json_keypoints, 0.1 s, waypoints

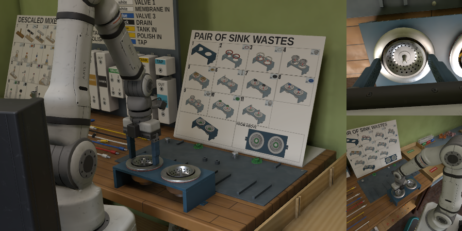R 409 -55 88, 1 0 -100, -40 -92 0, 85. Camera -828 -525 618, 92 27 -29, 27 -96 -5
{"arm": {"points": [408.5, -54.9, 208.3, 430.1, -6.9, 88.5, 388.4, -103.0, 88.2]}}

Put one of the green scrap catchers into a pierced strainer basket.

{"arm": {"points": [408.9, -54.6, 223.3, 430.6, -7.1, 103.3, 387.9, -102.7, 103.4]}}
